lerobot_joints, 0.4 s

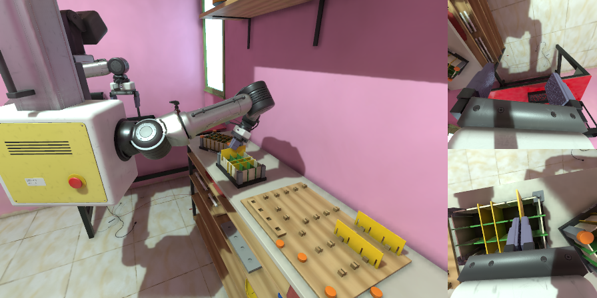R joints -46 115 16 84 145 -79 54, 426 -502 120, -25 52 -82, 90 43 0, 2. L joints 113 19 -87 99 113 -97 82, 449 12 336, 0 0 -100, 0 100 0, 94. Torso joints 218. Base. Camera -563 -456 557, 91 0 -41, 0 -100 -1
{"right_j1.pos": -45.8, "right_j2.pos": 114.6, "right_j3.pos": 15.8, "right_j4.pos": 84.3, "right_j5.pos": 145.5, "right_j6.pos": -79.0, "right_j7.pos": 54.4, "right_grip.pos": 2, "left_j1.pos": 112.5, "left_j2.pos": 19.0, "left_j3.pos": -86.5, "left_j4.pos": 99.0, "left_j5.pos": 112.9, "left_j6.pos": -97.0, "left_j7.pos": 82.1, "left_grip.pos": 100, "t1.pos": 217.9, "forward.pos": 0.0, "left.pos": 0.0, "turn_left.pos": 0.0}

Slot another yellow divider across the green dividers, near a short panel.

{"right_j1.pos": -47.5, "right_j2.pos": 114.7, "right_j3.pos": 16.2, "right_j4.pos": 84.1, "right_j5.pos": 145.6, "right_j6.pos": -77.9, "right_j7.pos": 53.6, "right_grip.pos": 0, "left_j1.pos": 112.5, "left_j2.pos": 19.0, "left_j3.pos": -86.5, "left_j4.pos": 99.0, "left_j5.pos": 112.9, "left_j6.pos": -97.0, "left_j7.pos": 82.1, "left_grip.pos": 100, "t1.pos": 217.9, "forward.pos": 0.0, "left.pos": 0.0, "turn_left.pos": 0.0}
